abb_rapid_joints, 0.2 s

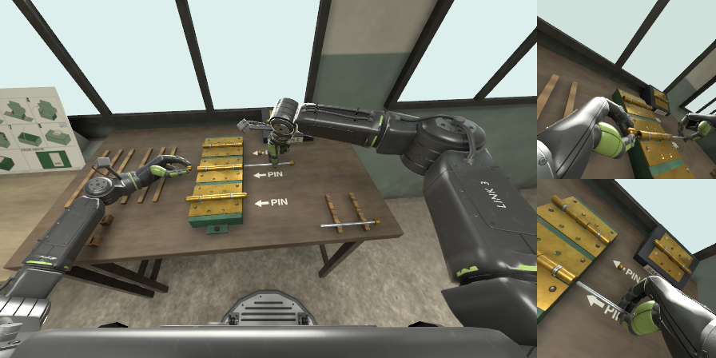R joints 90 19 -94 86 68 -75 66, 541 -20 877, -21 -2 -98, 97 8 -21, 4, tips 15 38 124, 24 56 125, 6 56 125, -10 43 56, -22 42 51. L joints 11 50 -9 87 122 -46 5, 514 279 876, 8 -96 -26, -100 -8 -1, 10, tips 16 -37 123, 23 -62 125, 6 -61 124, -10 -43 56, -22 -42 51. Torso joints 354. Base. Head 0 50. Camera 100 2 1318, 64 0 -77, 0 -100 0
T_ROB_R: MoveAbsJ [90.2,18.8,-94.2,85.8,67.8,-74.9,66.5], vmax, fine, tool0;
T_ROB_R: g_MoveTo 3.5;
T_ROB_R: Set_thumb [15.0,37.7,123.8];
T_ROB_R: Set_index [23.7,55.9,125.1];
T_ROB_R: Set_middle [5.8,56.5,124.8];
T_ROB_R: Set_ring [-9.9,43.4,55.6];
T_ROB_R: Set_little [-22.0,42.2,50.7];
T_ROB_L: MoveAbsJ [11.3,50.3,-8.8,86.8,122.0,-46.2,5.1], vmax, fine, tool0;
T_ROB_L: g_MoveTo 9.6;
T_ROB_L: Set_thumb [16.4,-36.6,123.1];
T_ROB_L: Set_index [23.3,-61.7,125.2];
T_ROB_L: Set_middle [6.5,-60.8,124.4];
T_ROB_L: Set_ring [-10.4,-42.9,55.7];
T_ROB_L: Set_little [-21.9,-42.2,50.8];
Set_torso [353.5];
Set_base [0.0,0.0,0.0];
Set_head [-0.1,49.9];

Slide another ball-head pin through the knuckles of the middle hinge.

T_ROB_R: MoveAbsJ [90.1,17.6,-94.1,85.2,67.5,-75.2,67.0], vmax, fine, tool0;
T_ROB_R: g_MoveTo 0.0;
T_ROB_R: Set_thumb [16.0,47.6,120.0];
T_ROB_R: Set_index [22.8,51.1,123.6];
T_ROB_R: Set_middle [6.3,52.2,122.5];
T_ROB_R: Set_ring [-10.0,43.6,55.5];
T_ROB_R: Set_little [-21.6,42.2,50.6];
T_ROB_L: g_MoveTo 0.0;
T_ROB_L: Set_thumb [16.8,-42.1,121.3];
T_ROB_L: Set_index [23.7,-59.6,123.8];
T_ROB_L: Set_middle [6.4,-58.0,123.3];
T_ROB_L: Set_ring [-10.6,-43.2,55.6];
T_ROB_L: Set_little [-21.2,-41.5,51.3];
Set_base [-0.1,-0.2,0.0];
